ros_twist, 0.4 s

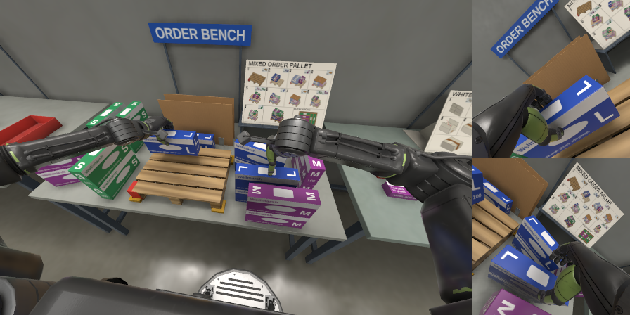R 463 -52 254, 0 -1 -100, 100 1 0, 67, tips 15 5 124, 21 88 125, 4 88 125, -12 89 122, -27 91 109. L 580 368 225, 34 0 -94, -94 1 -34, 49, tips 16 -14 125, 20 -78 125, 4 -78 125, -12 -79 122, -27 -75 109. Base. Camera 103 13 653, 67 9 -73, 14 -99 0

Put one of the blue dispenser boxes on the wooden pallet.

right_twist: {linear: {x: 0.000, y: 0.000, z: 0.000}, angular: {x: 0.00, y: 0.00, z: 0.00}}
right_gripper: {position: 0.067}
right_thumb: {thumb_x: 0.000, thumb_y: 0.000, thumb_z: 0.000}
right_index: {index_x: 0.000, index_y: 0.000, index_z: 0.000}
right_middle: {middle_x: 0.000, middle_y: 0.000, middle_z: 0.000}
right_ring: {ring_x: 0.000, ring_y: 0.000, ring_z: 0.000}
right_little: {little_x: 0.000, little_y: 0.000, little_z: 0.000}
left_twist: {linear: {x: -0.214, y: 0.033, z: -0.056}, angular: {x: 0.00, y: 0.00, z: 0.00}}
left_gripper: {position: 0.035}
left_thumb: {thumb_x: 0.000, thumb_y: 0.000, thumb_z: 0.000}
left_index: {index_x: 0.000, index_y: 0.000, index_z: 0.000}
left_middle: {middle_x: 0.000, middle_y: 0.000, middle_z: 0.000}
left_ring: {ring_x: 0.000, ring_y: 0.000, ring_z: 0.000}
left_little: {little_x: 0.000, little_y: 0.000, little_z: 0.000}
cmd_vel: {linear: {x: 0.000, y: 0.000}, angular: {z: 0.000}}
